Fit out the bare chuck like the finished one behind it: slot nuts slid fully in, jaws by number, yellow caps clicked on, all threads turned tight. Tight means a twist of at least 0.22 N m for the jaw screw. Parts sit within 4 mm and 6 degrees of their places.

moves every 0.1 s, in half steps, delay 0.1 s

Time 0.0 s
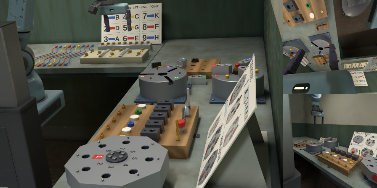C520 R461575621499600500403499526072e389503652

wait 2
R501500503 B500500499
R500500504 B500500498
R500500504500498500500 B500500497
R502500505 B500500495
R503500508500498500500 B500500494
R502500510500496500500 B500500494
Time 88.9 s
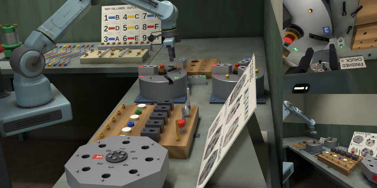C520 R529625687510600497521501598046e448551691

R590564534499496488500
R568570525500498491500
R549570518501500494500
R530552511
R515532505
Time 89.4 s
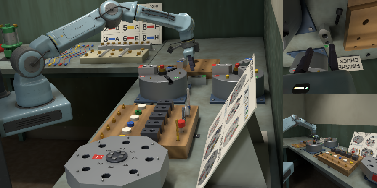C520 R547641694516599497520500598046e459571689

R505514503
hold
hold
R500500500
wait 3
R503508499498498499500
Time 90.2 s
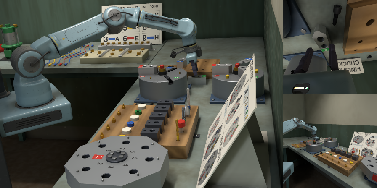C520 R549645695517598497520500598046e461576689

R505518498497496501500
R506532496
R508538497
R505534498
R504522500500500500491
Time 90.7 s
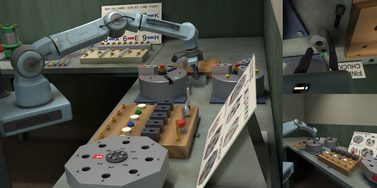C520 R550652694517599496518501598046e463581688

R501512498
R500504496
hold
hold
R500500500500500500463
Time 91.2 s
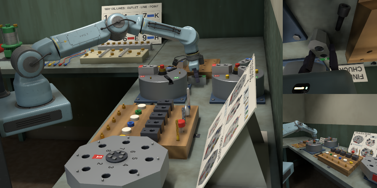C520 R551655694517599496518501598037e464583687

hold
hold
hold
hold
hold
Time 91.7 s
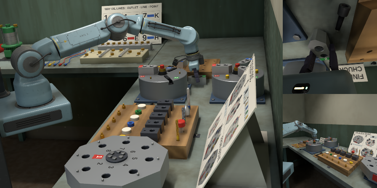C520 R551655694517599496518501598035e464583687

R500488500
R498472499
R495444493500506500500
R489422486500514500500
R481398475500528500500
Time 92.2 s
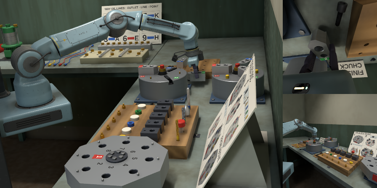C520 R550647693516599496521500598035e463579687

R471392463499542502500
R464394455501552503500e469432509
R460406446501554503500
R453420434499556502500
R445436423497556501500
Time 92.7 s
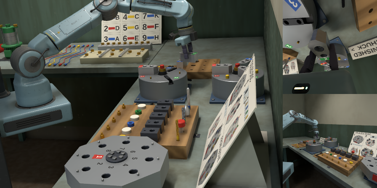C520 R541621681512599491561500579035e455560689

R437462415497554501500
R433486411497554501500
R432506408498554499500e475476514
R437522415496548498500e484490514
R452538436496534500500
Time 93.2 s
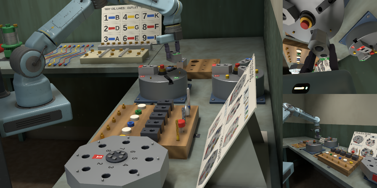C520 R524616658507599485592500540035e445547691

R469546455497520501500
R486540479
R495528493499502502500
R496514498
hold
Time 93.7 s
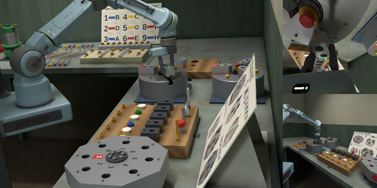C520 R518627650504598482596501527035e446549692

R500496500500500500500
hold
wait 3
R497496501
R497498501
R497500501502502501500
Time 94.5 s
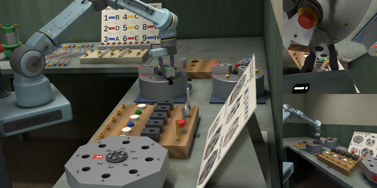C520 R518627650505598483596500527035e446549692

R497504501
R497506501
R497506501
R500504500
R500504500
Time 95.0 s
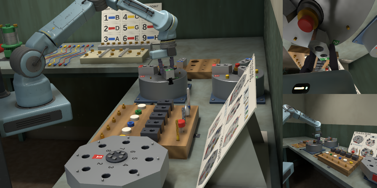C520 R517629650504599483596500526035e446550693

R500504500
R498502499
R500500500
hold
hold
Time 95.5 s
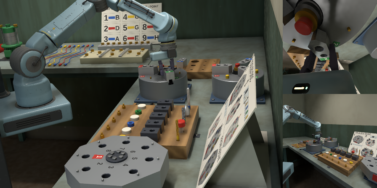C520 R518630650504598483596500526035e447551693

R499502502500500500510
R499502502500500500508
hold
R498500499
hold
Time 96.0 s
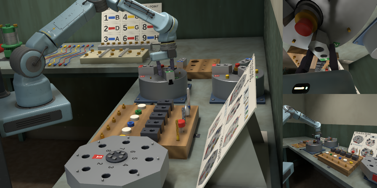C520 R517631650504598483596500526043e447551693

hold
R500486500
R501472503
R504458511
R507452521503502499500
R512460548505504498500
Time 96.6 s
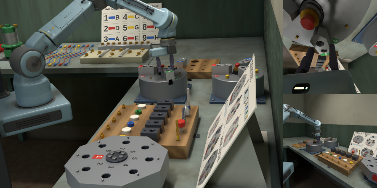C520 R518625651504598483596501526043e445548692

R516476575511508496503
R522492603519514494500
R525502615527520491500
R528508623534524490500e496518525
R529508626536526491500e496522525
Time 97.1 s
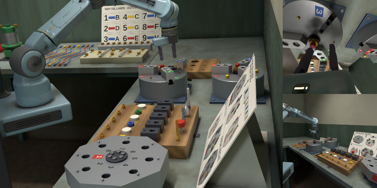C520 R524620676509600499599491513046e442549698

R526508627538526492500e500522522
R526510623538524495500
R528516623538524496500
R528524619538524496500
R526532618538522499500
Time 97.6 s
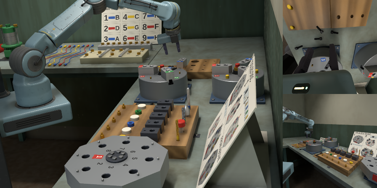C520 R530622707517595527598486487046e443555702

R525540615540522500500
R527552612539522502500
R523556606537518503500
R522554594528514503500e517570515
R519544579517508502500e514568512
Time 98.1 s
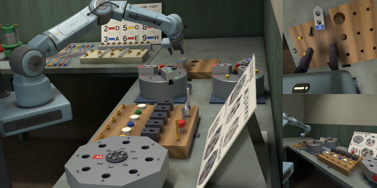C520 R538636740524580555593498463046e448573707

R513530560509504500500
R509516536
R505504516
hold
R501502498
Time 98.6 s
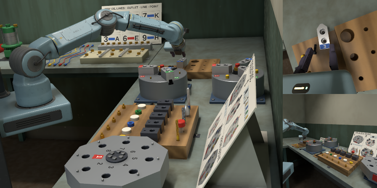C520 R540641752525577559592500460046e449581708

hold
hold
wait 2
R502506505
R504516511
R506528519499500502500
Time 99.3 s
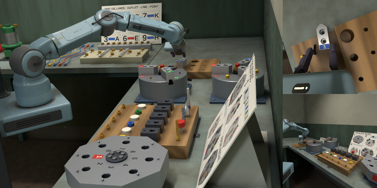C520 R541642753526577559592500460046e450583708

R508534524
R511538528
R511536528
R510528521
R507518513500500500491
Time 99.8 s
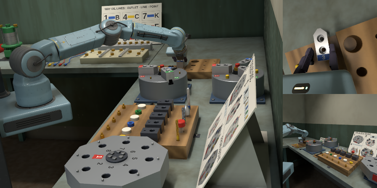C520 R543651759525577559592500460046e454593706

R503508508
R498504504
hold
hold
hold
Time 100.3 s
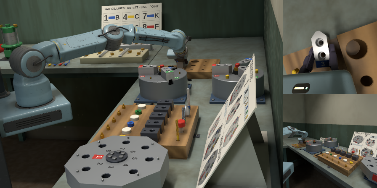C520 R544653761525577559592500460037e455598704

R499498502500500500463
hold
R500500500
hold
hold
hold
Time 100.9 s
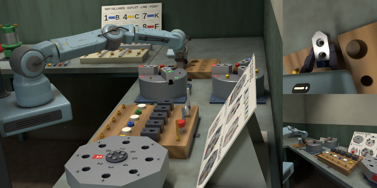C520 R543653761525577559592500460035e455598704

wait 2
R501488498
R498474495498498499500
R491450478493490496500
R483440458486478493500
R479444436472458488500
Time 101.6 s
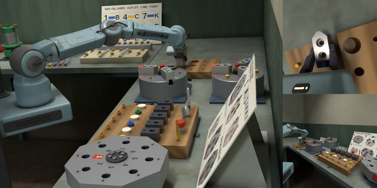C520 R542647757523579556594497466035e454592706

R477454421459436484500
R475462416455424487500e507472481
R474470418456418489500
R473474419461414494500
R473472419464414500500
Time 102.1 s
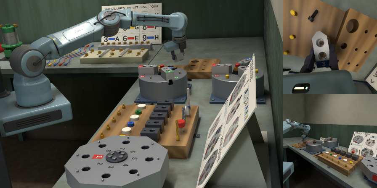C520 R535637735501595530590486542035e454580702

R475474420469414504500
R476474423473414509500
R475472425477416515500
R476472428479420519500
R479474431485424521500
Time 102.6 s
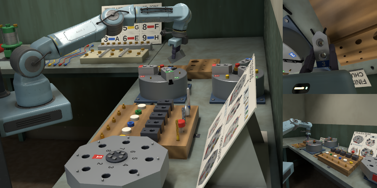C520 R528631716481598502540506592035e458579695

R479476436488430523500
R480476436489432526500
R479476438492434530500
R480478441494438530500
R480478436495440533500
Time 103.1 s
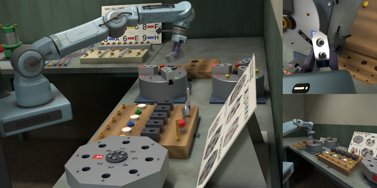C520 R523625699465591476474515595035e462580689

R477474426498438539500
R474480418499440542500
R478496428498458530500
R483510449498478517500
R492520471499490506500
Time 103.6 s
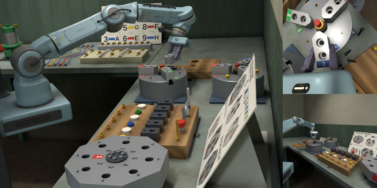C520 R517623680454578456431500572035e460574689

R496518489499496502500
R498510499
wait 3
R501496498498500499500
hold
R500498500
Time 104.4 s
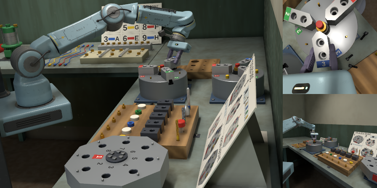C520 R516626678454577455429499571035e460573689

hold
hold
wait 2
R499500502
R498502504499498497500
R498504504
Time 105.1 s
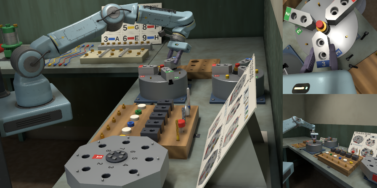C520 R516627678454577455429499571035e460573689

R498504504
R499506502
R499508502
R500506500
R500504500
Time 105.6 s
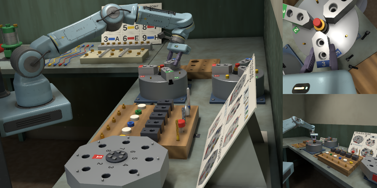C520 R516629678455577454429500570035e459573691

R500502500
hold
R500500500
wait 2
R500496500
hold
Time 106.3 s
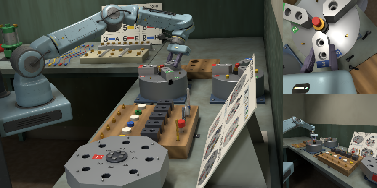C520 R516630678455577454428500570035e459574691

hold
R500498500498500499500
R500500500500500500510
R500500500500500500508
hold
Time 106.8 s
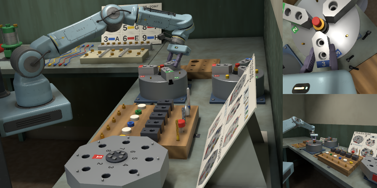C520 R516630678455577454428500570038e459574691

hold
hold
hold
R503490504
R504474509
R508456515504498502500
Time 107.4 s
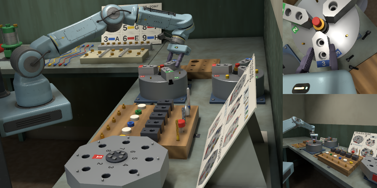C520 R516628679455577454428500570043e460574690

R510446521508494502500
R508462524515482505500
R504486529525468508478
R501504534538450513500
R496512538548434515500
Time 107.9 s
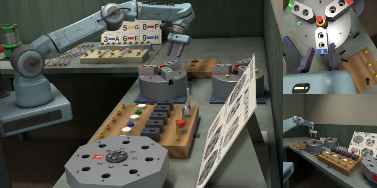C520 R518620685460581458417487555034e459569688

R496524538551424514500
R499532533550420512500
R501538525548418506500
R501540521547414504500e486452479
R501542516545410500500
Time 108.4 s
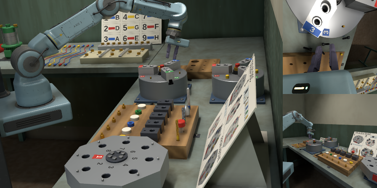C520 R518627693473592473407468483021e455558686

R503544513540410496500
R504544511535410493500
R504542509531414491500
R504542511526424488500
R503542508519444489500
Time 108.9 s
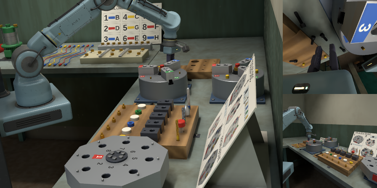C520 R518639697490599494456490411021e455550677

R502540510511466492500e515510474
R502532505e513514487
R501518503501498498500
hold
hold
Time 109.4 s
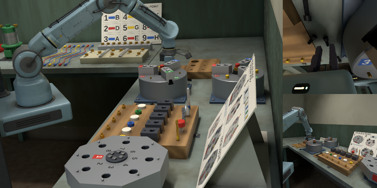C520 R518648699497600501483500402021e458551671

hold
R500500500
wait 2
R499508502500504500500
R499518502500506500500
R499530502499508502500
R499538502498510499500
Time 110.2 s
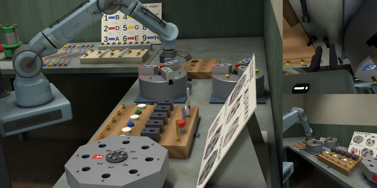C520 R518652700497600501478500402021e459553672

R499536502
R499522502500502500500
R500510500
hold
R499500502
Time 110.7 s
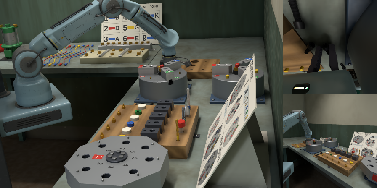C520 R518657700497600500476500403021e460557673

R500500500500500500479
R500500500
R500500500
hold
hold
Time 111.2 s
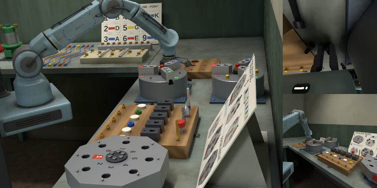C520 R518657700497600500475500403016e460557673

hold
R500488500
R501470498497500496500
R503446495487506487500
R505430489475514474500
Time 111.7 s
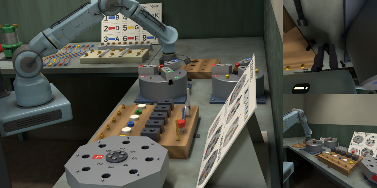C520 R518651699501600496474497404015e457552675

R505426485466518461500
R508428479460522451500
R509428478459524444500
R507424477461522440500
R507426472462520441500e409510611
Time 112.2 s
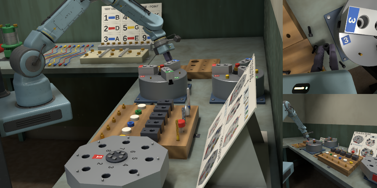C520 R520633695535586464453483414015e440542692

R506430465463518439500
R505438458466514438500
R504442451469512437500
R504448448471510441500
R502462452476506450500
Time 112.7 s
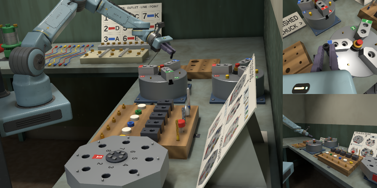C520 R522615682566536434432493427015e416558726

R500486464483502467500
R500506478489502481500
R499520488496502491500
R499524497497500496500
hold
